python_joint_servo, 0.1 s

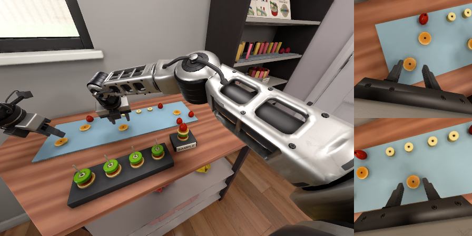R joints 103 -9 -116 50 -84 64 59, 608 57 66, 41 0 -91, 2 -100 1, 50. L joints 107 48 -118 75 -72 54 -6, 603 299 67, 37 -20 -91, -47 -88 0, 50. Torso joints 320. Base. Camera 122 -30 388, 75 -28 -59, -35 -94 0
right.servo_j([1.790, -0.152, -2.019, 0.875, -1.462, 1.121, 1.023])
right.gripper.move(0.050)
left.servo_j([1.875, 0.831, -2.065, 1.302, -1.250, 0.949, -0.112])
left.gripper.move(0.050)
torso.move(0.320)
base.move(0.000, 0.000, 0.000)

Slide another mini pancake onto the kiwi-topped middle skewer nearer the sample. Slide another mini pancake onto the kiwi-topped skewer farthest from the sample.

right.servo_j([1.765, -0.181, -2.025, 0.809, -1.464, 1.122, 1.010])
left.servo_j([1.851, 0.823, -2.061, 1.262, -1.234, 0.933, -0.148])
